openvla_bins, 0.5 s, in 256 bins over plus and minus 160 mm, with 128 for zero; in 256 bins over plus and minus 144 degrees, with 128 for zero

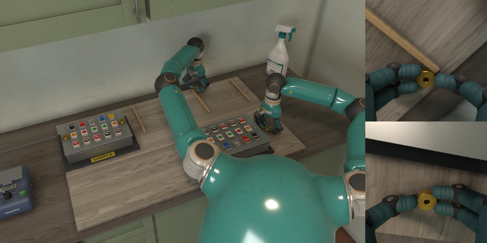R 345 34 1388, 3 75 66, -59 -52 62, 17, tips 0 -19 128, 12 15 129, -12 16 130. L 63 -149 1605, 4 74 67, -88 -30 38, 17, tips 0 19 128, 12 -14 129, -12 -16 130. Base. Camera 1880, -3 -75 -66

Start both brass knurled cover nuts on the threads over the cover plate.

128 118 119 128 128 128 2 128 130 128 128 125 127 128 125 127 128 119 120 128 128 128 2 128 126 128 128 129 128 128 130 128 128 128 128
